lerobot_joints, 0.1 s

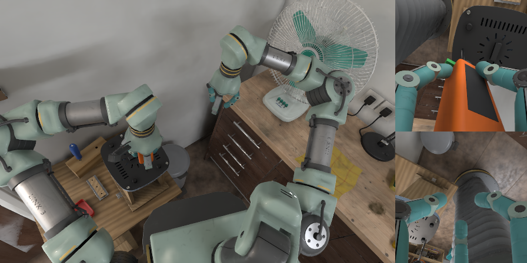R joints 118 32 -94 96 -107 122 0, 474 -148 472, 0 0 -100, -92 -39 0, 41, tips 0 -29 147, 25 14 147, -25 14 147. L joints 111 33 -79 125 -104 121 117, 346 116 437, 0 0 -100, 45 89 0, 37, tips 0 29 145, 18 -10 145, -25 -16 146. Torso joints 379. Base. Camera 27 130 1066, 50 -25 -83, -26 -96 13
{"right_j1.pos": 118.3, "right_j2.pos": 31.8, "right_j3.pos": -93.6, "right_j4.pos": 95.7, "right_j5.pos": -107.3, "right_j6.pos": 122.4, "right_j7.pos": -0.1, "right_grip.pos": 29, "right_thumb_x.pos": 0.0, "right_thumb_y.pos": -29.3, "right_thumb_z.pos": 146.6, "right_index_x.pos": 24.6, "right_index_y.pos": 14.2, "right_index_z.pos": 146.8, "right_middle_x.pos": -24.6, "right_middle_y.pos": 14.2, "right_middle_z.pos": 146.8, "left_j1.pos": 111.0, "left_j2.pos": 33.1, "left_j3.pos": -78.8, "left_j4.pos": 124.8, "left_j5.pos": -104.0, "left_j6.pos": 120.9, "left_j7.pos": 117.4, "left_grip.pos": 26, "left_thumb_x.pos": 0.0, "left_thumb_y.pos": 29.2, "left_thumb_z.pos": 145.4, "left_index_x.pos": 18.2, "left_index_y.pos": -9.6, "left_index_z.pos": 145.1, "left_middle_x.pos": -24.7, "left_middle_y.pos": -15.8, "left_middle_z.pos": 145.7, "t1.pos": 378.7, "forward.pos": 0.0, "left.pos": 0.0, "turn_left.pos": 0.0}

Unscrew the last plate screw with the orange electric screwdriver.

{"right_j1.pos": 118.3, "right_j2.pos": 31.8, "right_j3.pos": -93.6, "right_j4.pos": 95.7, "right_j5.pos": -107.3, "right_j6.pos": 122.4, "right_j7.pos": -0.1, "right_grip.pos": 30, "right_thumb_x.pos": 0.0, "right_thumb_y.pos": -29.2, "right_thumb_z.pos": 146.6, "right_index_x.pos": 24.9, "right_index_y.pos": 14.3, "right_index_z.pos": 146.9, "right_middle_x.pos": -24.9, "right_middle_y.pos": 14.3, "right_middle_z.pos": 146.9, "left_j1.pos": 112.2, "left_j2.pos": 44.5, "left_j3.pos": -77.7, "left_j4.pos": 132.6, "left_j5.pos": -101.7, "left_j6.pos": 122.8, "left_j7.pos": 113.6, "left_grip.pos": 16, "left_thumb_x.pos": 0.0, "left_thumb_y.pos": 3.4, "left_thumb_z.pos": 133.5, "left_index_x.pos": -11.4, "left_index_y.pos": 6.9, "left_index_z.pos": 124.0, "left_middle_x.pos": 7.1, "left_middle_y.pos": 4.4, "left_middle_z.pos": 125.8, "t1.pos": 378.7, "forward.pos": -0.1, "left.pos": 0.0, "turn_left.pos": 0.0}
